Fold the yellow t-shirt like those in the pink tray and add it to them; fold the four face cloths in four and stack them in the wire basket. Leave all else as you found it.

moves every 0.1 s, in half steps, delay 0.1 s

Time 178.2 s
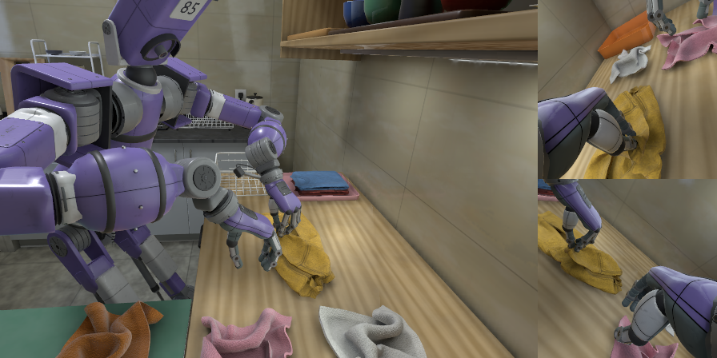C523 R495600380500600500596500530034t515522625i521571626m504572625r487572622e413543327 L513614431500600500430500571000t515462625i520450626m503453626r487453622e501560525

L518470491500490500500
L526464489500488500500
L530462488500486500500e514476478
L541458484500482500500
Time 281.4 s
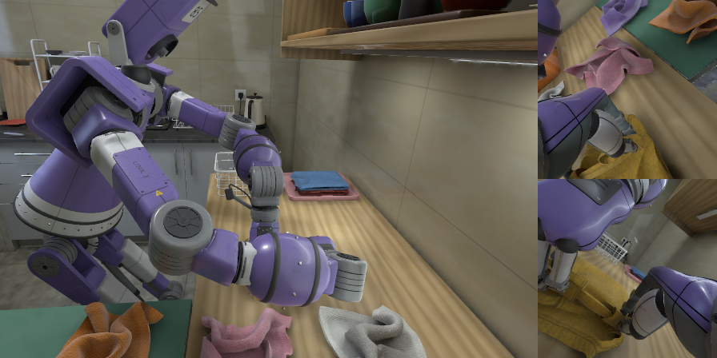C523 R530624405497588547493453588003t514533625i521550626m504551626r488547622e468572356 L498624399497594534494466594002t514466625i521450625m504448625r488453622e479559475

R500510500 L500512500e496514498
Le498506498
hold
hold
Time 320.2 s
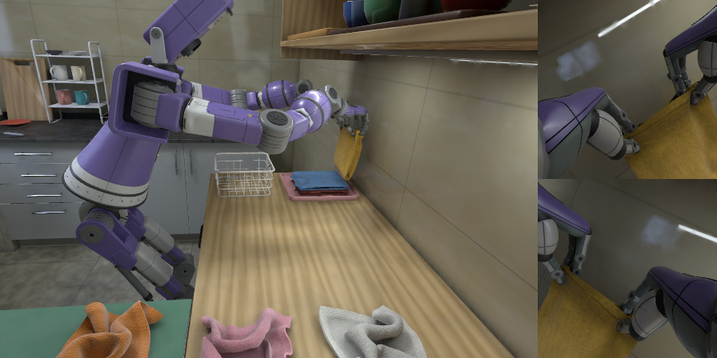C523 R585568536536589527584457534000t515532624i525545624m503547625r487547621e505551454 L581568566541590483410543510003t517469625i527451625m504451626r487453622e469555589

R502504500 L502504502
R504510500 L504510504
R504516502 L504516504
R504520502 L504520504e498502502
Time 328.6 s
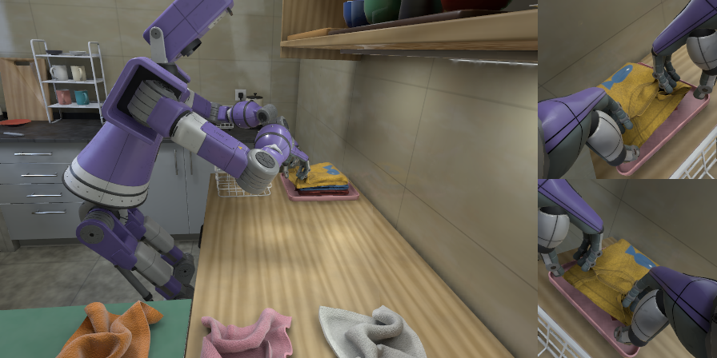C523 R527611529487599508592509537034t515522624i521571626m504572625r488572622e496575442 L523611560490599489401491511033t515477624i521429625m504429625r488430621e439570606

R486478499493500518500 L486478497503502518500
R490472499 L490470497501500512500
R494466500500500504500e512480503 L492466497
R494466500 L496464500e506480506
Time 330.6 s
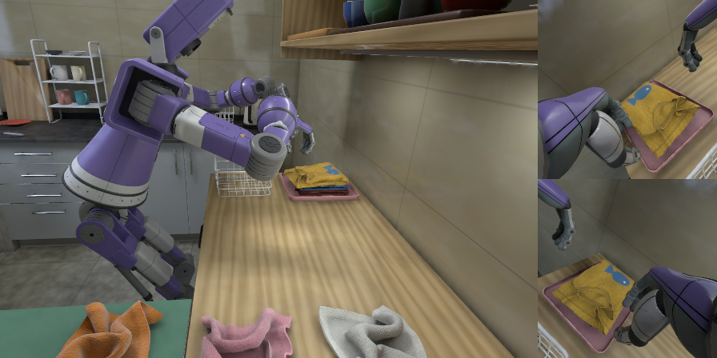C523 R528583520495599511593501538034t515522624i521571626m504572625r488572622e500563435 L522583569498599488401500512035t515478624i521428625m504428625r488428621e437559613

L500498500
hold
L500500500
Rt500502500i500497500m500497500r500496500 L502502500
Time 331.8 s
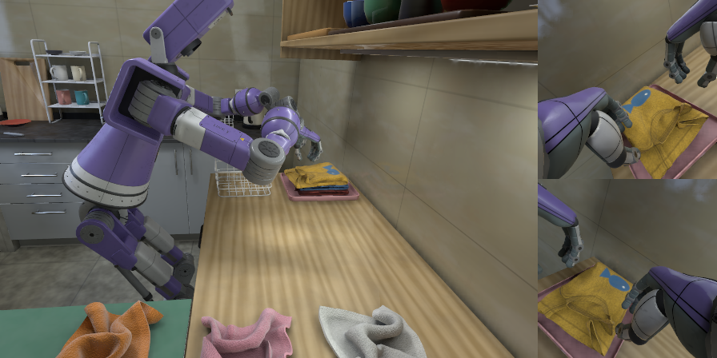C523 R538593525500599517594495534025t515527624i521567625m504567625r488568622e499567437 L531593562505599487401506510035t515478624i521428625m504428625r488428621e441565608

R517556509508506495500 L515558485499498490500e493526489
R508560505506504496500 L509562491499498492500e488524493
R502556500 L504558498
R500554500502502498500 L500556498
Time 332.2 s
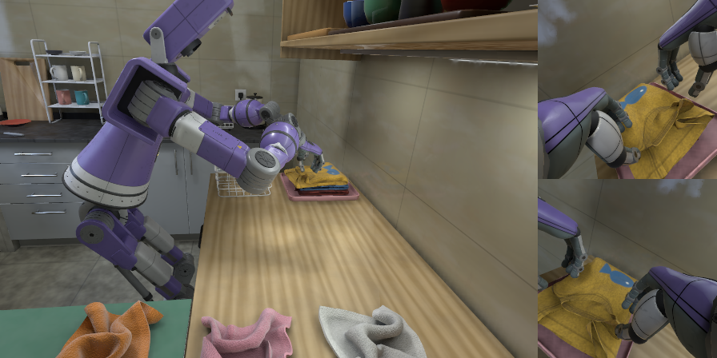C523 R541606527503598522595491530026t515526625i521567625m504567625r488568622e495575437 L534607559511598485401512508035t515478624i521428625m504428625r488428621e440573605

R500542500 L500544500
R500530500500500500500 L500532500
R500516500 L500516500
hold
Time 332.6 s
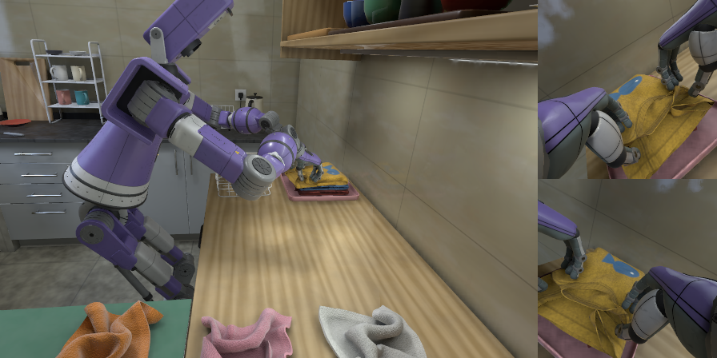C523 R542613527503597522595490530026t515526625i521567625m504567625r488568622e493578437 L534614559511598485401513508035t515478624i521428625m504428625r488428621e439575604

hold
L500500500
Rt500504499i500498500m500498500r500496500 Lt500497500i500503500m500502500r500502500
Rt500506499i500496500m500496500r500494500 L500502500500500504500t500495500i500505500m500504500r500505500
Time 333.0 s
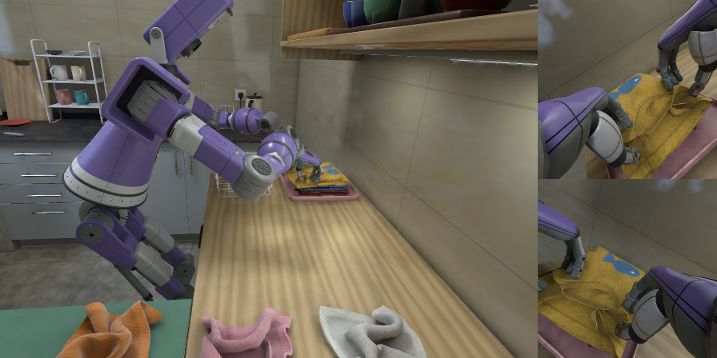C523 R541613527503597522595490530026t515526625i521567625m504567625r488568622e493578437 L534614559511598485401513508035t515478624i521428625m504428625r488428621e439575604

Rt500505500m500496500r500494500 L500502500500500506500t500495500
R498500500i500496500m500496500r500494500 Lt500496500i500505500m500504500r500505500
R496500500t500502500i500496500m500496500r500494500 L496500500t500496500i500505500m500504500r500505500
R494500498t500504500i500496500m500496500r500494500 L494500502500500496500i500505500m500504500r500505500
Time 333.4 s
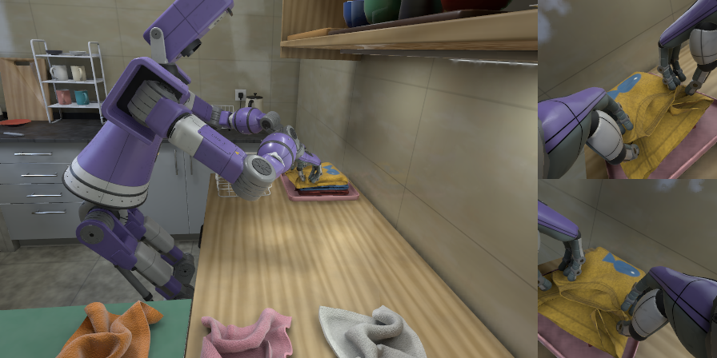C523 R541613527503597522595490530015t515532624i521562625m504562625r488560622e493578437 L534614559509598485401510508023t515472624i521434625m504433625r488434621e440575604

Ri500496500m500496500r500494499 L492500501t500496500i500505500m500504500r500505500
R496500498t500504500i500496500m500496500r500494499 L492502501500500496500i500505500m500504500r500505500
R496500498t500504500i500496500m500496500r500494500 L494500502500500494500t500497500i500505500m500504500r500505500
R494500500t499504500i500495500m500495500 L492500499499500492500t500496500i500505500m500504500r500505500
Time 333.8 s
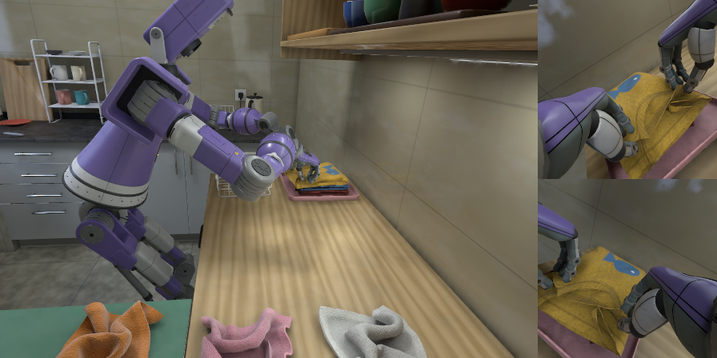C523 R540613526503597522595490530006t516536624i521557625m504557625r488552621e493579436 L533615559512598485401513508013t515468624i521441626m504438625r488440622e437575605

R494500500t499504500i500495500m500495500r500496500 L492500499499500492500i500506500m500504500r500505500
Rt500505500i500495500m500495500 L492500501499500490500t500496500i500506500m500504500r500505500
Rt500506500i500494499m500495500r500498500 L494500502499498488500t500496500i500506499m500504500r500505500
Rt500507499i500493498m500494499 L492502501499498486500t500496500i500506499m500504500r500505500
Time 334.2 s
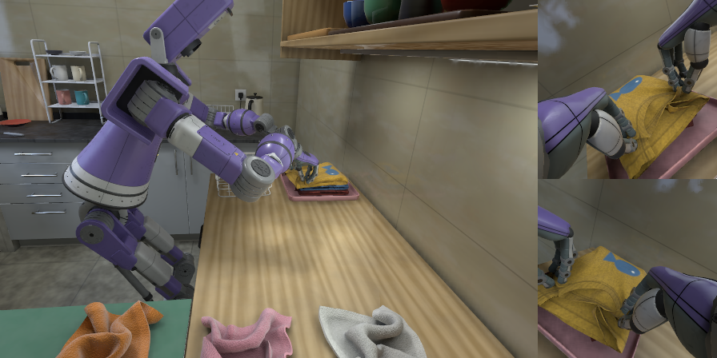C523 R539613526503597522595490530000t515538625i521553626m504553626r487548622e492579436 L531614559519597485402520508003t515463624i521447626m504443625r487447622e434576606

Rt500506498i500496499m500498499 L492502499499500486500t499496500i500505499m500504500r500505500
Rt500511496i499493498m501497498 L494500500499500490500t500495500m500504500r500504500
Rt501514495i499492497m501497498 L498500500t500494500m500505500
Lt500493499m500505500
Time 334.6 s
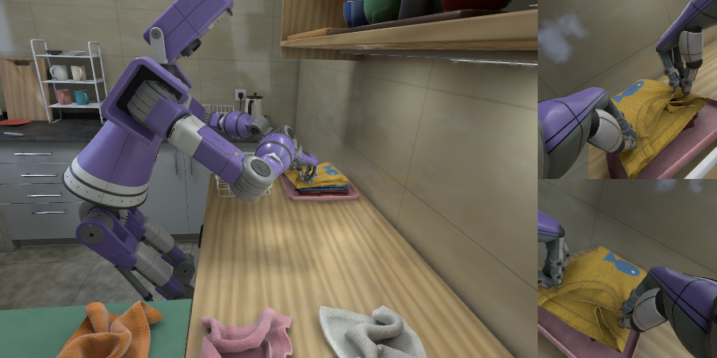C523 R539613526503597522595490530000t515539625i521552626m504551626r487547622e492579436 L530614559527595484404528507000t515461625i521451625m504448625r487452622e429578606

Ri499492497 Lt500492499m500505500
Rt501513496 Lt501494498i500504499m500500499
Lt501489496i499507497m500501498
Lt501488496i499508497m500502499
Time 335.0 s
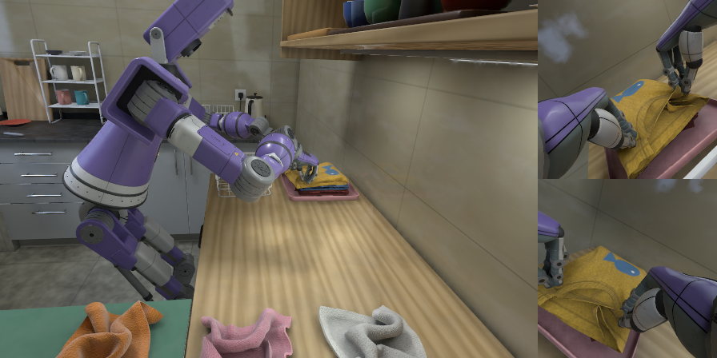C523 R539613526503598522595490530000t515539625i521553626m504551626r487547622e492579436 L530615559527595484404528507000t515459625i521450626m504451625r487453622e429578606

hold
hold
hold
hold
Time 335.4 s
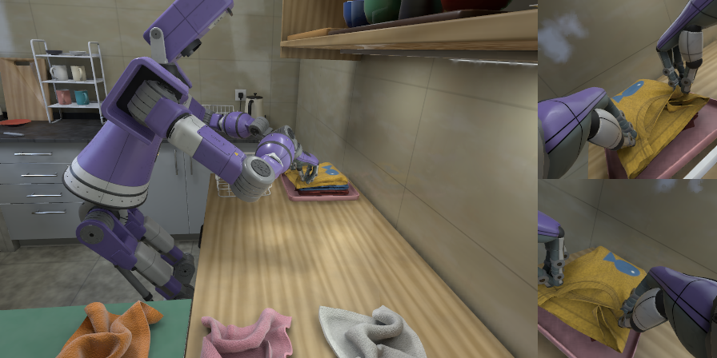C523 R539613526503598522595490530000t515539625i521553626m504551626r487547622e493579436 L530615559527595484404528507000t514458625i521450626m503451626r487453622e429578606

hold
hold
hold
R496500500 L498500500502500504500
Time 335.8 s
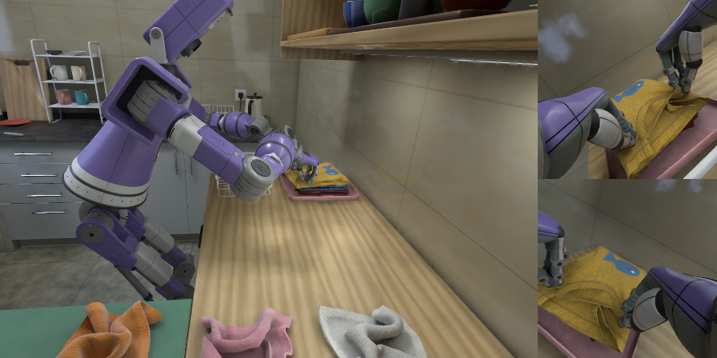C523 R539613526503597522595490530000t515539625i521553626m504551626r487547622e493579436 L530615559527595484404528507000t514458625i521450626m503451626r487453622e429578606

R492500497500500498500 L496500500501502510500
R490502497 L494500498501502512500
R490504497500500498500 L494500500501500512500
R488502497 L494500498501500510500
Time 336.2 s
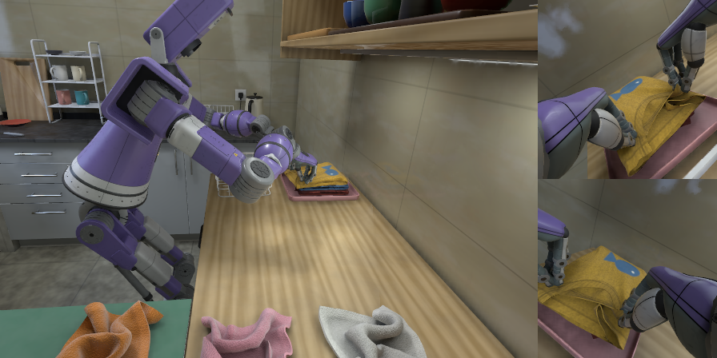C523 R538613526505597522595489530000t515539625i521553626m504551626r487547622e492580435 L529615559519597485402521508000t514458625i521450626m503451626r487453622e431577607

R490502497500500498500 L494500498501500510500
R490500497 L494500498501500512500
R490500499e498498494 L494500500501500512500
R490502499502500498500e498498494 L494500498501500512500
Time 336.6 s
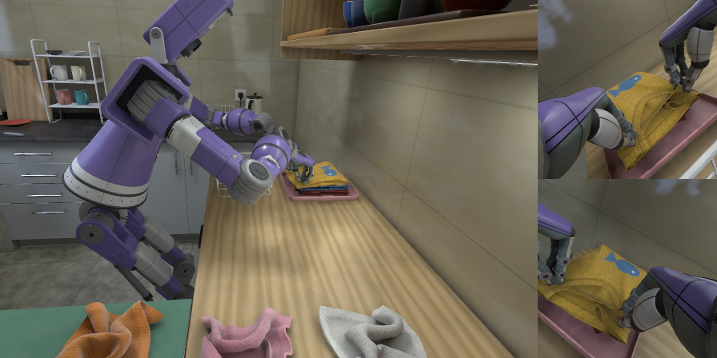C523 R536613525506597522595488530000t515539625i521553626m504551626r488547622e491580434 L528615559512598485401513508000t514458625i521450626m503451626r487453622e433576606

R490502499 L494500498499500510500
R488502497 L494502498499500512500
R490500497500500498500 L494500500501500512500
R490502497 L496500498501500510500
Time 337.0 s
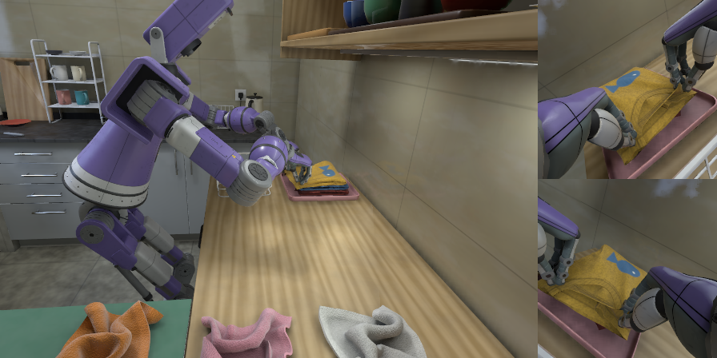C523 R534614525507597523595486529000t515539625i521553626m504551626r488547622e491580433 L526615558504599485400505508000t514458625i521450626m503451626r487453622e435575606

R490504497 L494500498501500510500
R490502499500500498500 L494500500501500512500
R490500499 L496500500501500510500
L498500498502500506500
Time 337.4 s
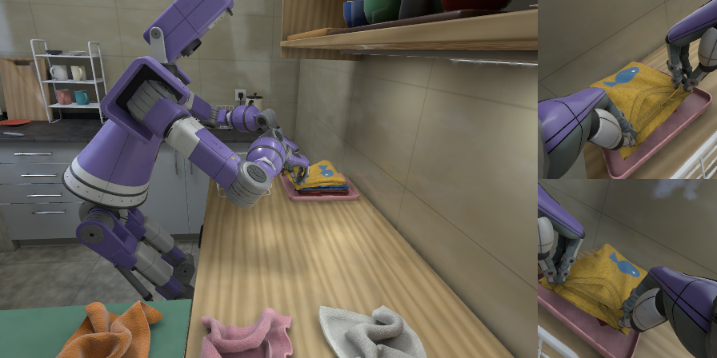C523 R532614525508597523594485529000t515539625i521553626m504551626r488547622e490581432 L525615558496599486400497508000t514458625i521450626m503451626r487453622e437574605

hold
L500500500
hold
hold
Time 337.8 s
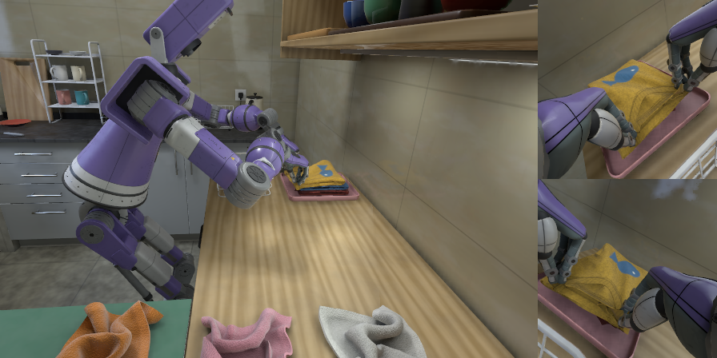C523 R531614525508597523594485529000t515539625i521553626m504551626r488547622e489582432 L524615558494599487400495508000t514458625i521450626m503451626r487453622e439574605

hold
hold
hold
hold
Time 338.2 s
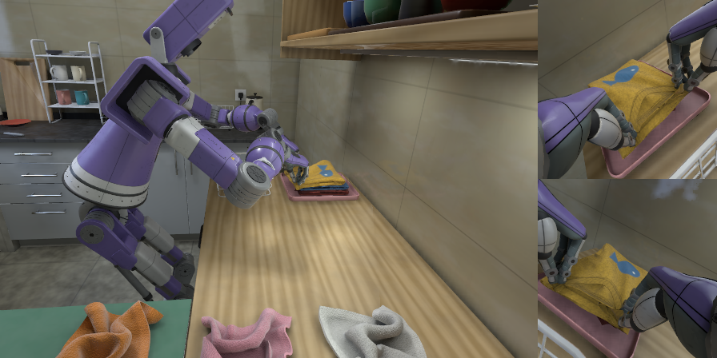C523 R531614525508597523594485529000t515539625i521553626m504551626r488547622e489582432 L524615558494599487400495508000t514458625i521450626m503451626r487453622e438574605

hold
hold
hold
hold
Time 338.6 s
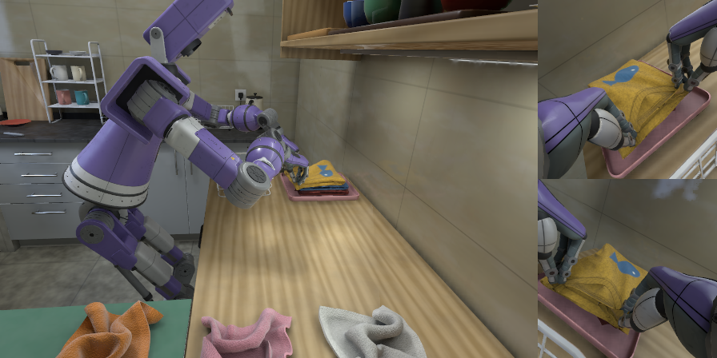C523 R531614525508597523594485529000t515539625i521553626m504551626r488547622e489582432 L524615558494599487400495508000t514458625i521450626m503451626r487453622e438574605

hold
hold
hold
hold
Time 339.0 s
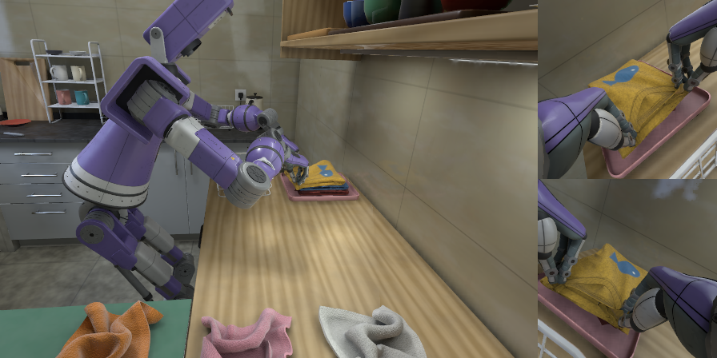C523 R531614525508597523594485529000t515539625i521553626m504551626r488547622e489582432 L524615558494599487400495508000t514458625i521450626m503451626r487453622e438574605

hold
hold
hold
hold
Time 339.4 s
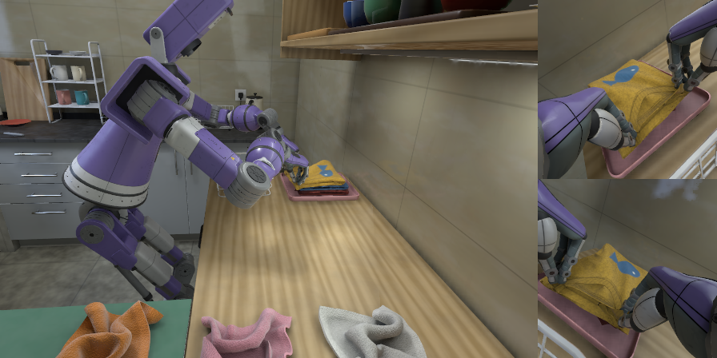C523 R531614525508597523594485529000t515539625i521553626m504551626r488547622e489582432 L524615558494599487400495508000t514458625i521450626m503451626r487453622e438574605

hold
hold
hold
hold
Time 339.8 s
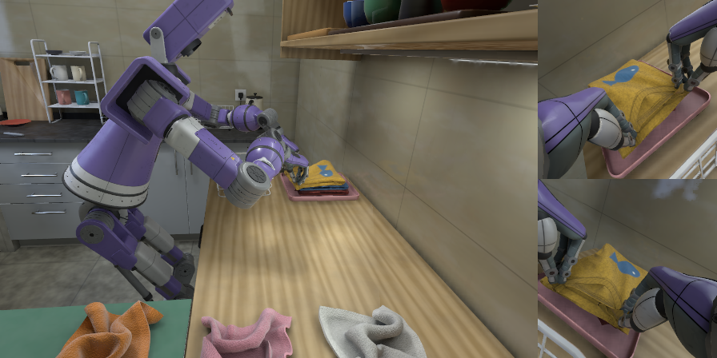C523 R531614525508597523594485529000t515539625i521553626m504551626r488547622e489582432 L524615558494599487400495508000t514458625i521450626m503451626r487453622e438574605

hold
hold
hold
hold
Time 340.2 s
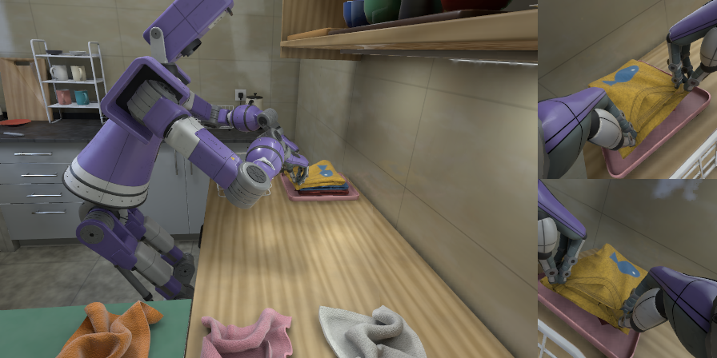C523 R531614525508597523594485529000t515539625i521553626m504551626r488547622e489582432 L524615558494599487400495508000t514458625i521450626m503451626r487453622e438574605

hold
hold
hold
hold
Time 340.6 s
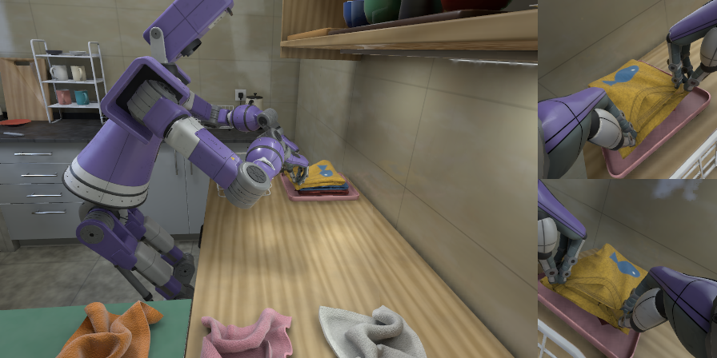C523 R531614525508597523594485529000t515539625i521553626m504551626r488547622e489582432 L524615558494599487400495508000t514458625i521450626m503451626r487453622e438574605

hold
hold
hold
Rt501511497i500493498m500498499r500501500 L500498500t501491497i499507498m501501499r500499500
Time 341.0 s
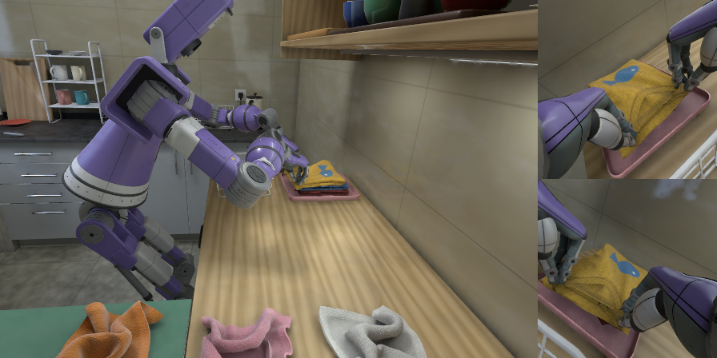C523 R531614525508597523594485529000t515539625i521553626m504551626r488547622e489582432 L524615558494599487400495508000t514458625i521450626m503451626r487453622e438574605

Rt500503498i500500499m500504499r499508500 L500496500t501498498i500500499m500496499r500494500
R498500500500500502500t500493499i500511501m500512500r500513501 L500494500500500502500t501507499i500492500m500488501r500489500
R498500500500500504500t500489499i499513500m500514500r500514500 L500494500t501510499i500493499m500487501r500487500
R498500500497500508500t500488499i500516499r501508499 L500492500500500502500i500490500m500491500
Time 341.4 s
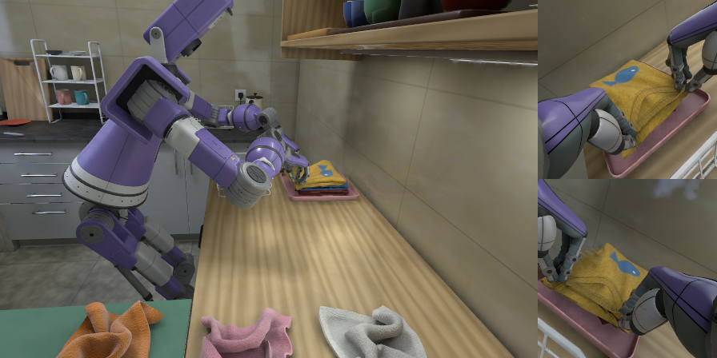C523 R531614525507597523595486529006t515536624i521556627m504559625r487557622e489582432 L524614558493599487400494508001t515461624i521447626m504443626r487445622e439573605

R496500498497500510500t500493500i500510499r500507499 L500492500500500502500i500492500r500495500
R494498498495500512500t500498500i500502499 L502490500500500504500
R494498498495500514500 L500488500r500499500
R494498498495500518500 L500486500500500502500
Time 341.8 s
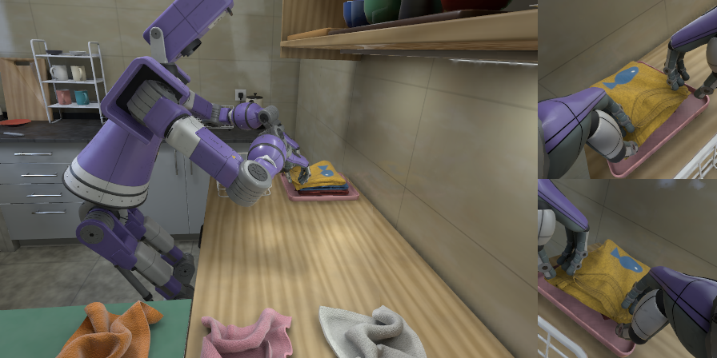C523 R529614524500598521595494530024t515527624i521567626m504566625r487566621e490581433 L524612558491599487401492508016t515468624i521438625m504438625r487438622e440572605

R492498497495500518500 L500486500500500502500
R490496497495500516500 L502486500502500504500
R490496497495500516500 L500486500
R492494497495500516500 L500484500500500502500
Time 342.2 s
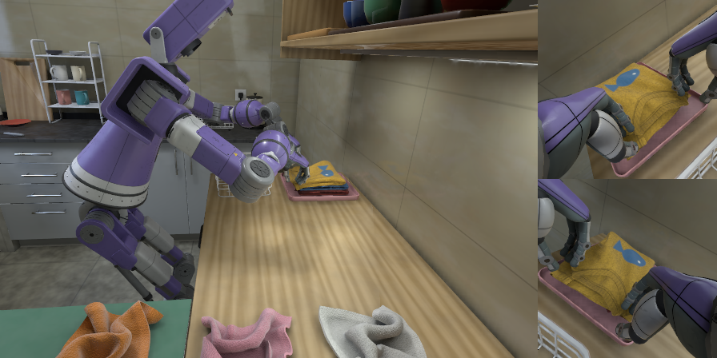C523 R527613523488598517595507529023t515528624i521566626m504566625r487566621e492579435 L524609558489599487401490508016t515468624i521438625m504438625r487438622e441571605

R492490499495500514500 L500480500
R494482500497500510500 L500480500e504486504
R498476498497500508500 L500480500
R500476496 L500482504
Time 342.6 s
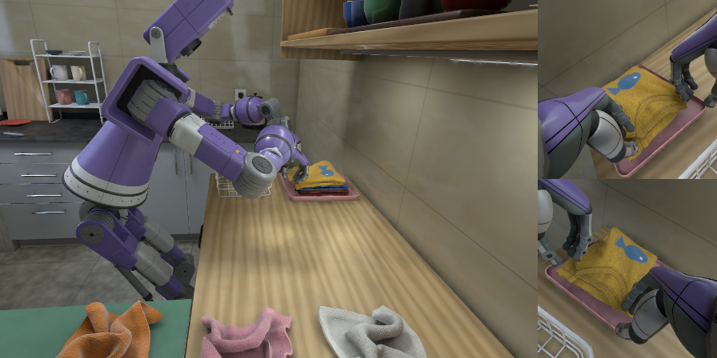C523 R525610523478597514594517529023t515528624i521566626m504566625r487566621e494576437 L524605558489599487401490508016t515468624i521438625m504438625r487438622e443568606

R500478496500500500500 L497482508500500498500
R500472494502500496500e509486491 L497478514500502496500
R503464492502500494500 L495472518500502496500
R503460490502500494500 L494466522500502496500
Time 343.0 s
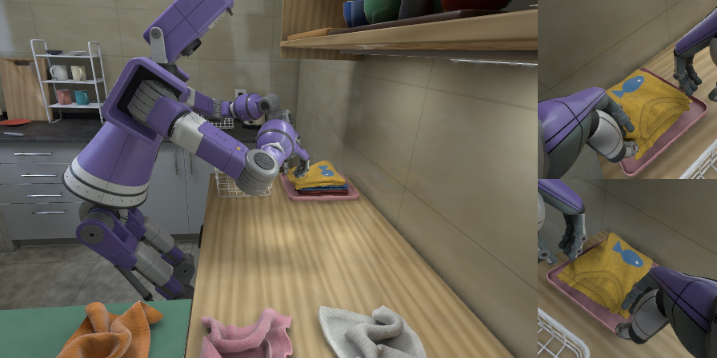C523 R526604522480597515594515529023t515528624i521566626m504566625r487566621e496573435 L524600560491599487401492509016t515468624i521438625m504438625r487438622e441567608

R505456488500500494500 L496464524500502494500
R503456488499496492500 L496464524
R505454490499494490500 L494464522500502496500
R505456492499494490500 L494464522500502496500
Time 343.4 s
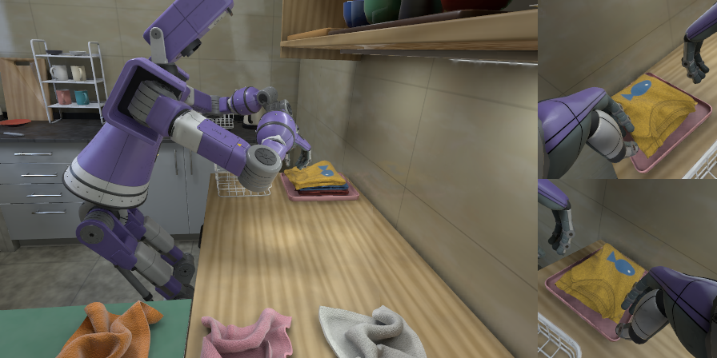C523 R527595520485598515595510531023t515528624i521566626m504566625r487566621e497571434 L523593565494599487401495510016t515468624i521438625m504438625r487438622e439564610

R505456492497492490500 L494464524500500494500
R507458492497492488500 L494464522500502496500
R507462492497494490500 L495468520500502496500
R506468494499494492500 L497474516
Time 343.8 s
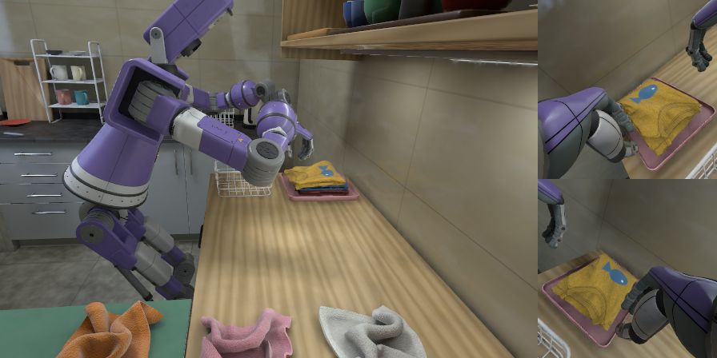C523 R528586518492599512593503535023t515528624i521566626m504566625r487566621e499566433 L522585570497599488401499511016t515468624i521438625m504438625r487438622e436561612

R504478496498496494500 L497484512500500498500
R502488498
L500498502
hold
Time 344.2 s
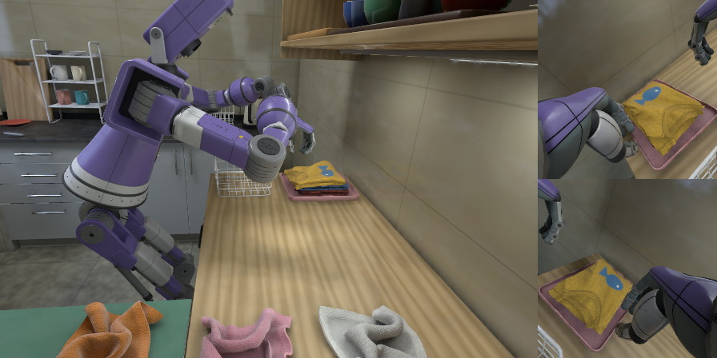C523 R529582517496599511593500538023t515528624i521566626m504566625r487566621e500564433 L521582572499599488401500511016t515468624i521438625m504438625r487438622e435559614

hold
R508502505t500498500i500502500m500502500r500503500 L508500497t500504500i500497500m500497500r500496500
R517502511t500492500i500508500m500508500r500508500 L519502493t500509500i500491500m500491500r500491500
R527502516t500491500i500509500m500509500r500509500e505490512 L529504492t500512500i500488500m500488500r500489500
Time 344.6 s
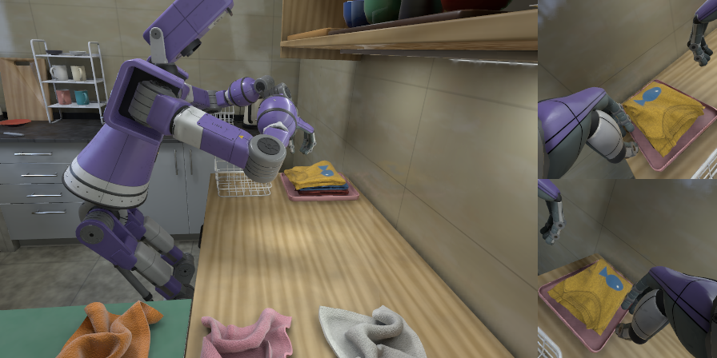C523 R530583518496599511593500538025t515527624i521567626m504567625r487568621e500564433 L522582571499599488401500511020t515471624i521436625m504436625r487435622e436559613

R533504520502498500500 L537504491r500491500
R540508525 L545508487
R546512529 L551514484
R552514532502500500500 L555516482
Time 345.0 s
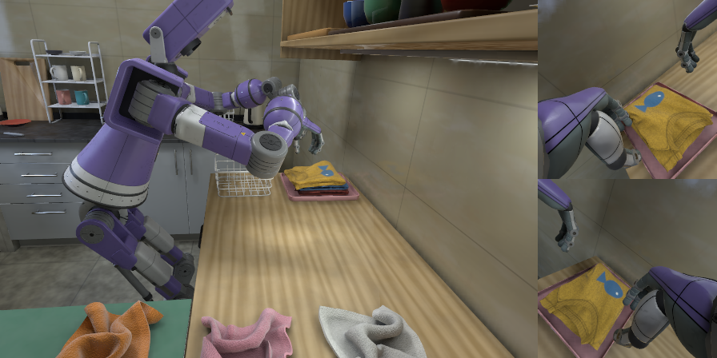C523 R537584522495599512592500539041t515519624i521575626m504575625r487576621e501562437 L531584569498599488401500511041t515481624i521425625m504425625r487425622e442560609

R552520532502498500500 L555520482
R552524530 L553526484
R550526528 L551528486498498498500
R548534526502500500500 L551534486
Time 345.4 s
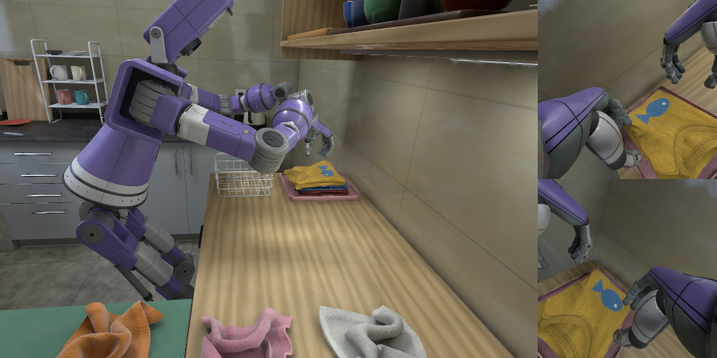C523 R548588529494599512592501539041t515519624i521575626m504575625r487576621e502562445 L542589565498599488401500511041t515481624i521425625m504425625r487424622e452562602

R546538523504498500500 L549538490
R543542519 L543542491e528506472
R539546515 L539546493500498500500e524506474
R535554509502498500500 L534552494
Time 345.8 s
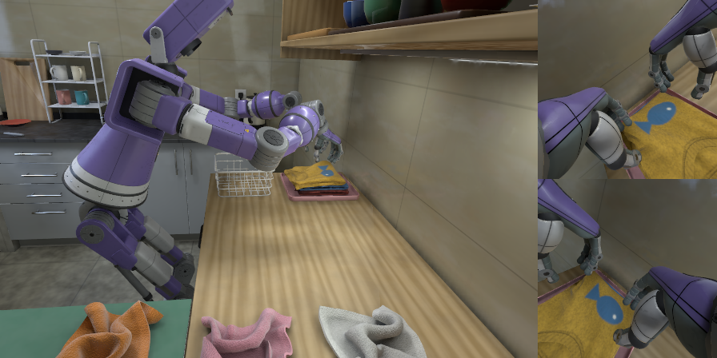C523 R559598534493599513592501540041t515519624i521575626m504575625r487576621e502564454 L553598563498599487401499510041t515481624i521425625m504425625r487424622e460564594

R530556504 L528556498
R522558500 L518558499
R514556501e493514508 L512554501
R508552501 L508550501
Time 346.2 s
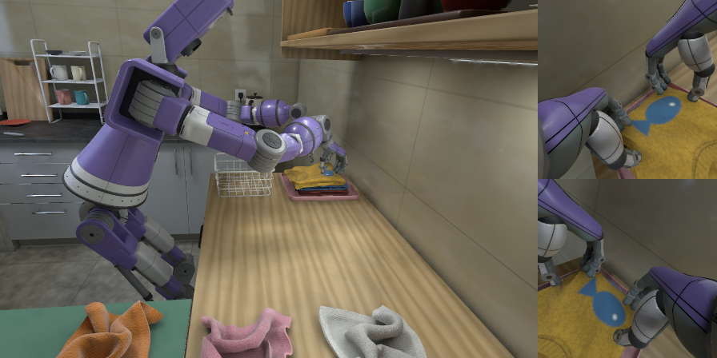C523 R564608534493599514591501541041t515519624i521575626m504575625r487576621e500566457 L558609562498599487400499510041t515481624i521425625m504425625r487424622e462567590

R504544500 L506542500
R502532500 L504532500
R502526500 L500526500
R500518498 L498518500
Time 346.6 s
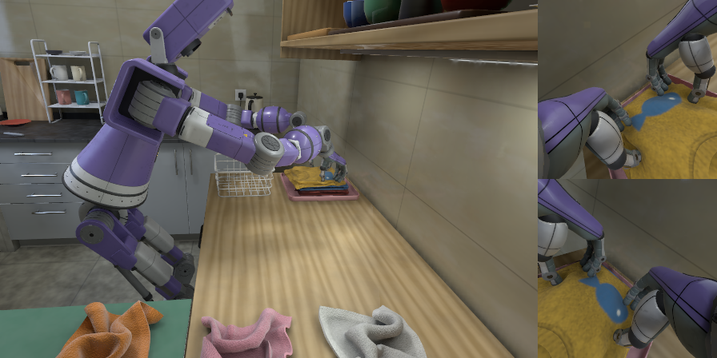C523 R565616535494599515591500541041t515519624i521574626m504574625r487575621e499569458 L559616562500599487400501510041t515481624i521426625m504426624r487424622e463570587

L498516500500500502500
Rr500501501 L500516500t500500501m500498502
Li499499500
Rm500502502 Lm500497502
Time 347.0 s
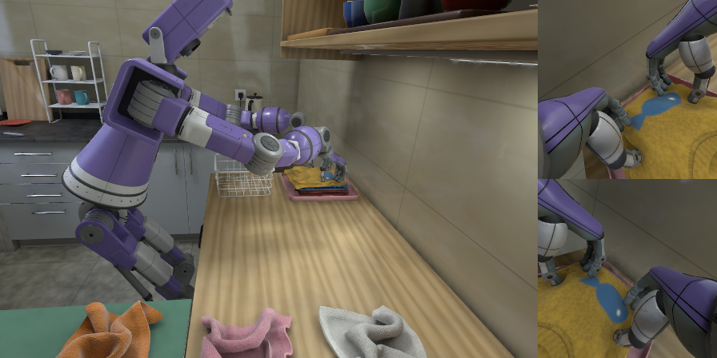C523 R565616535494599515591499541041t515519624i521574626m504574624r487575621e499569458 L559616562500599486400502510041t515482624i521426625m504427624r487424622e462571587

Rt500500501i500501500 Lm500496502
Rm499502502
Ri500501499
Rm499503501 Li500498501m501495503
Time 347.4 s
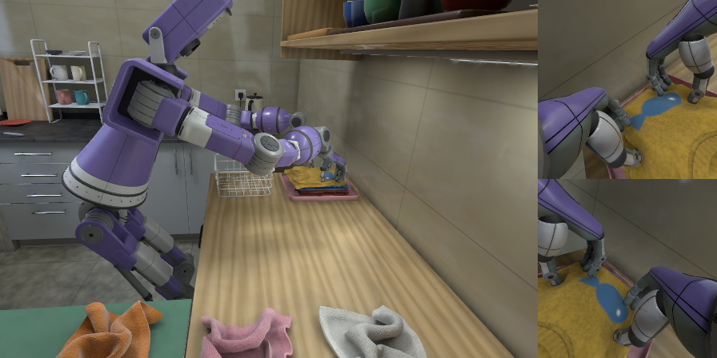C523 R565616535494599515591499541041t515519625i521575626m504574625r487575622e499569458 L559616562500599487400501510041t515481625i521425625m504426624r487424622e462571587

Rt500499500
Rr501501500
Ri500500501 Lt500500499m500494502
R502504498m500503502 L498506500t500501499
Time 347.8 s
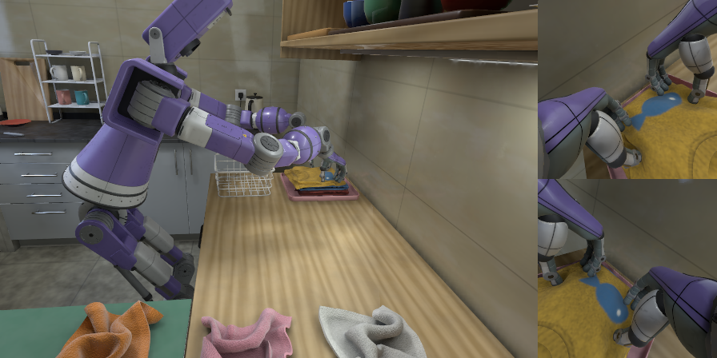C523 R565616535494599515591499541041t515519625i521575625m504575625r488576622e499569458 L559616563500599487400502510041t515481625i521425626m505426625r487424622e462571587

R502488498r500501500 L498490500
R502464500 L500466500
R500440500 L500442500
R492422495500502500500m500500499r499500500 L494424502i500501499m499500500
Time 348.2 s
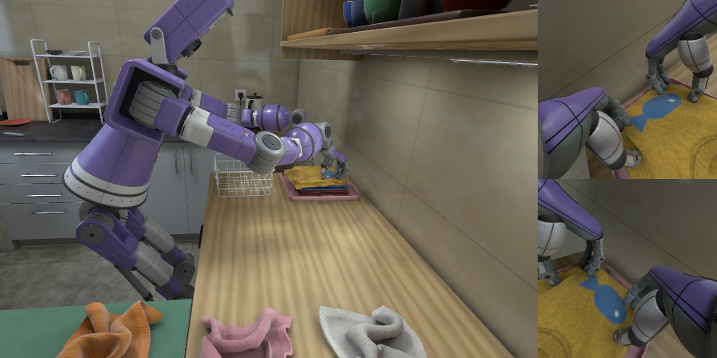C523 R565611535493599514591500541043t515518625i521575626m504577627r488576622e500568458 L559611563499599487400500510045t515482624i521424626m504421627r487424622e463570588

R483416491m500498499 L486416505m500503499e498464524
R469420482498502498500m500498499r500499500 L467422510500502500500t500500501m500504499e483468537
R454434473 L451436516
R440446464498502500500e504488444 L436446521m500502499
